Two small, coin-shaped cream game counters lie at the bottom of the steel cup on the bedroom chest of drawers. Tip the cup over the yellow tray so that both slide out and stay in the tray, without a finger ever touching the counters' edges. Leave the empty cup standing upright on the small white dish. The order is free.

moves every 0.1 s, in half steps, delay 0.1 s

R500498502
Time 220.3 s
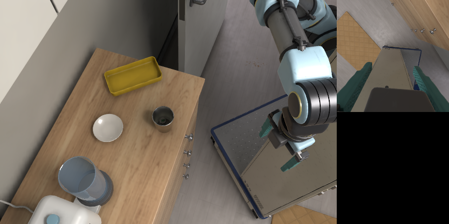C565 R556675303499600500458500591080e553627392

R495502505500502502500
R488510511499504506500
R473524524499510513500
R453538537498518521500
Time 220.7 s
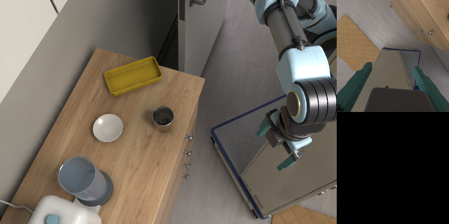C565 R553678306494600500462498592080e553626395

R441548548500522527500
R434552553499524531500
R430554556499526533500
R430556556499526533500
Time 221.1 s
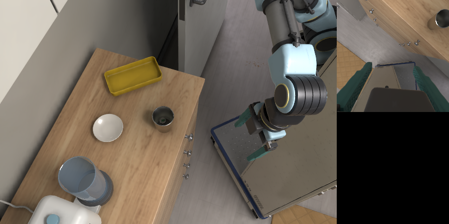C565 R538690316472596502481492598080e556621405

R430556556499526531500
R429554559499526531500
R431554558499526533500
R433554558499526533500
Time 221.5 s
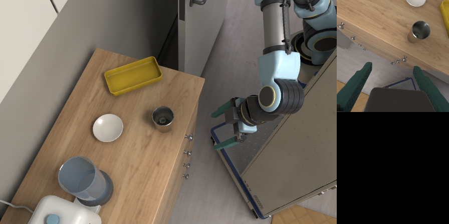C565 R522702329451587509503492600080e560618408

R433554558499526531500
R431552558499526531500
R436550555499526531500
R444546551500524529500
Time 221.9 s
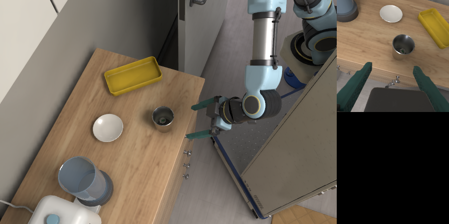C565 R506714341434573519524496597080e558620405

R456536540501518522500
R471522527499512515500
R485510514500506508500
R495502505
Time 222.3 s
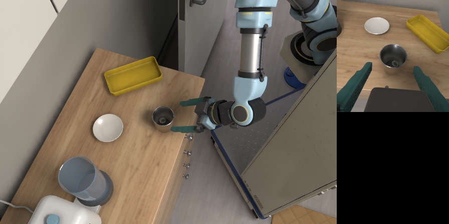C565 R499720347428565525534500594080e554624402

hold
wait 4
R502498502
hold
hold
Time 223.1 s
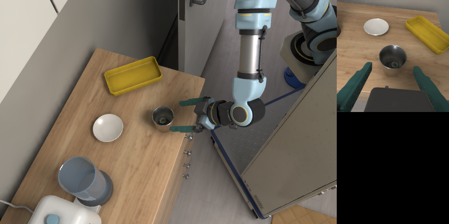C565 R499720347428564526534500594080e553624402

hold
R497508503500500502500
R493520504501500504500
R481534506505500511500
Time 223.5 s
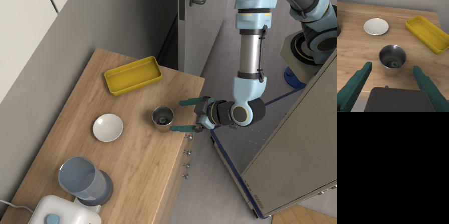C565 R498721348427564526534500594080e552626401

R472544510506500517500e460544474
R468546511505500515500e458546478
R466542514505500511500e466540485
R468534513e474532493
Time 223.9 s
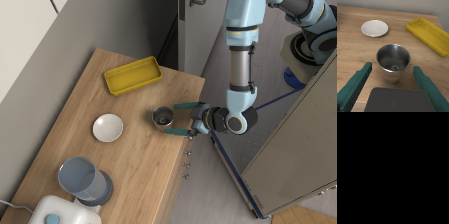C565 R493730349422556528534500594080e545633397

R472526512e480524502
R479516509
R487510505500500502460
R493504504500500502460
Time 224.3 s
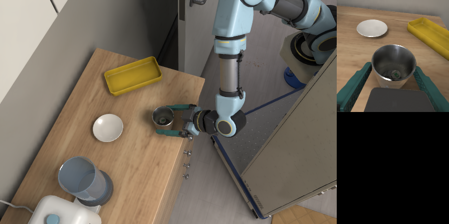C565 R486736351420553529534500594080e541638396

R495502503500498500460
R497500503500500500460
R500500502500500500490
R500500502500500500490
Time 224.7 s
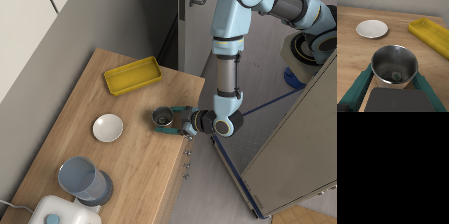C565 R485737352420552529534500594065e540639396

R500500502500500498490
hold
R502500502500500500500
hold
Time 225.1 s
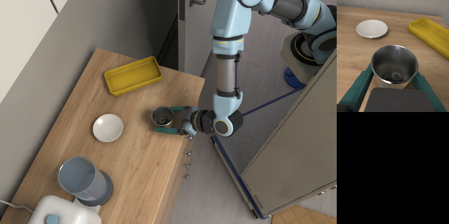C565 R485737352420553529534500594065e540639397

hold
R500486502
R501468504
R496440511500496500500
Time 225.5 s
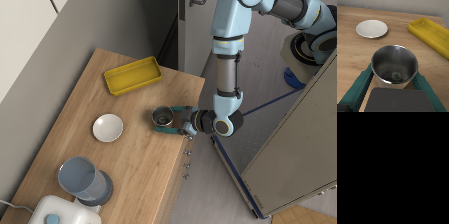C565 R485736352420553529534500594065e541638397

R491424524498488500500
R484436550498466500500e563430593
R477462573498446500500e571434620
R479482574498438500500e578442606
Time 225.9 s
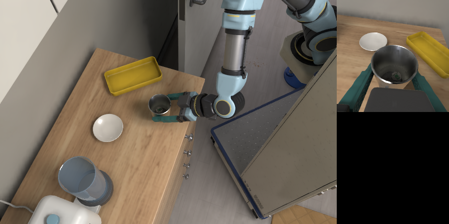C565 R482722360416553514516500599065e555622416

R486492567500440498500e570460597
R491500561501444487500e561476593
R493504561506448472500e560478569
R496508558514452460500
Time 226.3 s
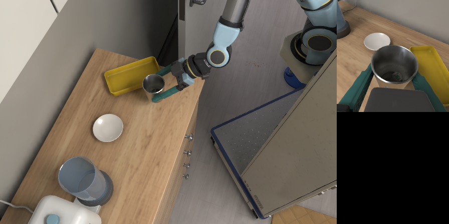C565 R478721373419556481477500597065e566617431

R497510554519454455500
R501508551523456454500e504486442
R502506555527458455500e479500443
R504508565535456455500
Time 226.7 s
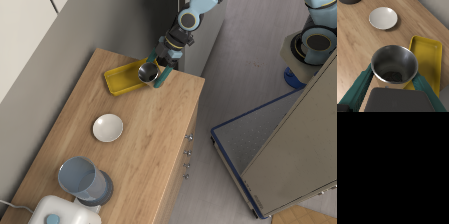C565 R477723387455584468441499581065e571613426

R502510567540454457500
R499510572544458460500
R496510575545464463500
R495508571541472471500
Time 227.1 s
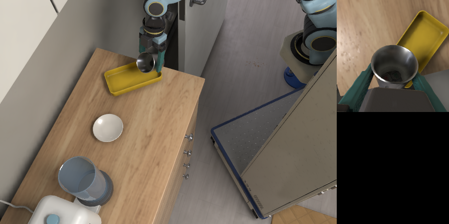C565 R477725401488598485420499561065e562618421

R495510554527482482500
R495512534512492491500
R499508515
R501502504502500500500
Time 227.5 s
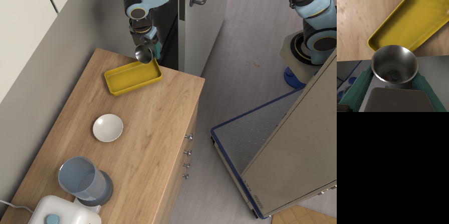C565 R475727413504600506413500549065e553624419

hold
hold
R502504500505500497500
R502508498513500493500
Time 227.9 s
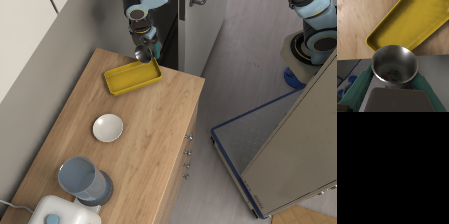C565 R475727413504600507413500549065e552625418

R499514496520500487500
R499516496527498484500
R499516496531498483500
R499512494533498483500
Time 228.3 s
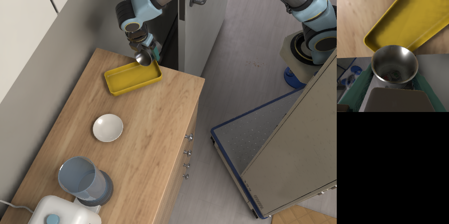C565 R475731413513596523412500548065e545632409

R499508494531500483500
R499506494530500485500
R499504496526500486500
R499504496522500487500
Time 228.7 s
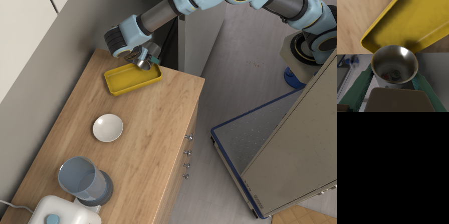C565 R474733411523588542412500548065e539639401

R499502496522500487500
R499500496522500487500
R497500495522498487500
R497496495524498487500
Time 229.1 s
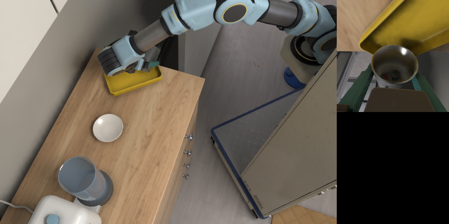C565 R474734410531577556413500549065e534649394

R497494495526500486500
R497494495526500486500
R497494495522500489500
R499494494516500490500
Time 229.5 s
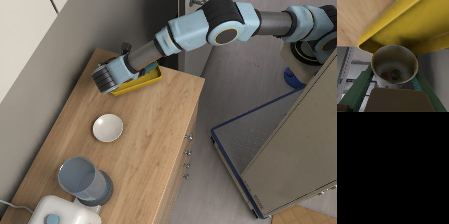C565 R473733409539560570412500548065e529664385

hold
hold
R502496502
hold
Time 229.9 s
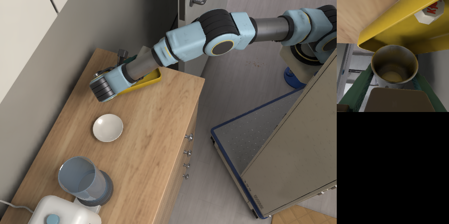C565 R473733408541555573412500548065e528666384

hold
hold
R499488496497500505500
R496480493492502512500
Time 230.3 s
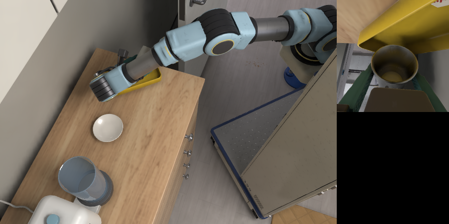C565 R473732408540555573412500548065e528665384

R492478481481508525500
R485480468469512537500
R476480456461514545500
R469482443458514550500
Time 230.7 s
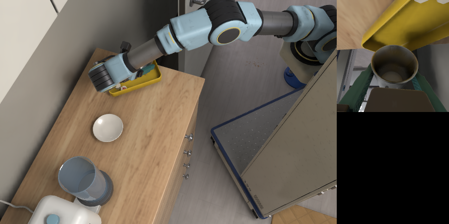C565 R470728403530575559417490555065e534651389

R465486432458514552500
R459488423456514553500
R455490418456516551500
R453492414456516551500
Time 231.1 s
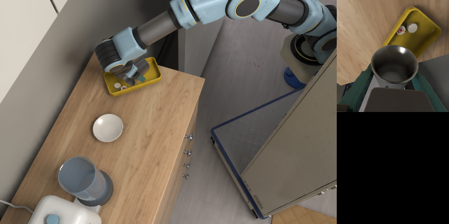C565 R461725387502596529429481568065e543636394

R450496413456514553500
R451498415458514552500
R451500415458516552500
R451502418456516553500
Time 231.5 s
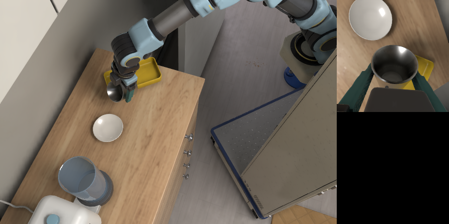C565 R451724368466594498445482582065e550628396

R455502426457514555500
R461504435458514552500
R467508444459514548500
R472510457466512542500
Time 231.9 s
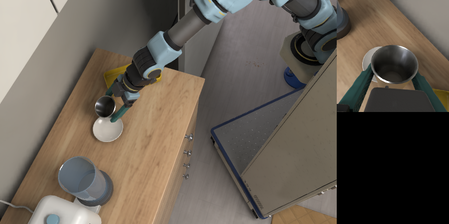C565 R442725352433570476460493592065e552628390

R482516475480508529500
R493518485491504514500
R499512494
R500504498
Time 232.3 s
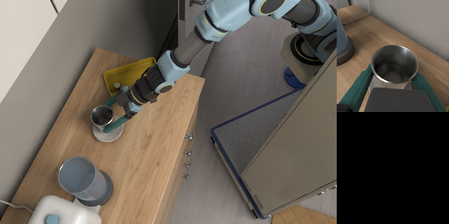C565 R438728346420553471466500594065e550632385

R500500500500500500500
hold
R502500502
R502508502
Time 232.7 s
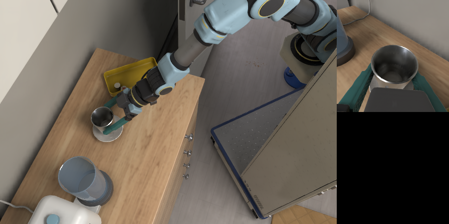C565 R438728346420553471466500594065e550632384

R500516502
R500522502
R500522502
R500518502
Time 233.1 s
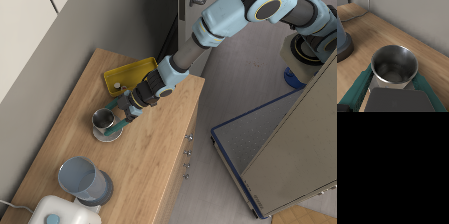C565 R438733346420553471466500594065e548634384

R500514502
hold
hold
R502500502500500500515
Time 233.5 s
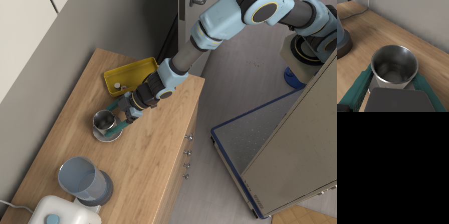C565 R438735346420553471466500594065e547635383

hold
hold
hold
hold
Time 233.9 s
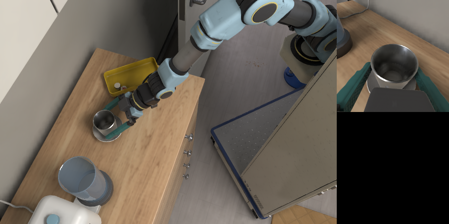C565 R438735346420553471466500594080e547636383

R509492502
R520484506
R536470513
R551458519
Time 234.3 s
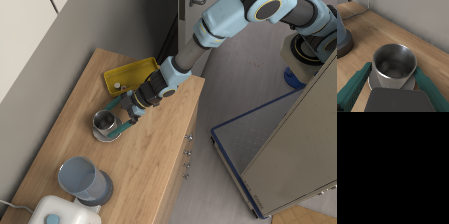C565 R441733347420553471466500594080e548634384

R562444521
R562438521
R556438521
R547442516
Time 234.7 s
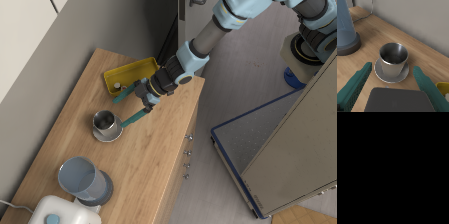C565 R454721352420553471466500594080e559622388

R533458511
R520474506
R509488502
R502496502
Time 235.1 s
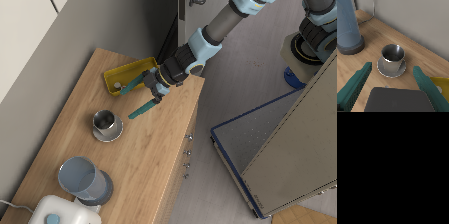C565 R460713354420553471466500594080e569615392

hold
hold
hold
hold
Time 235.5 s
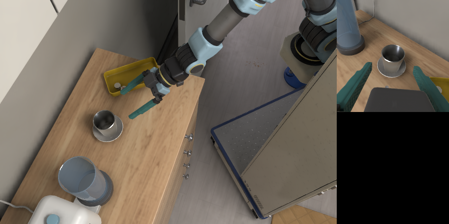C565 R460713354420553471466500594080e569614392

hold
hold
hold
hold
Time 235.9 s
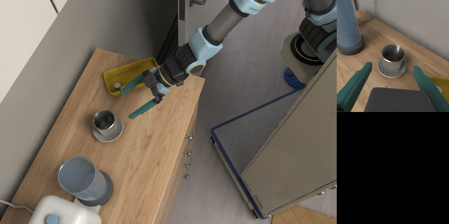C565 R460713354420553471466500594080e569614392

done
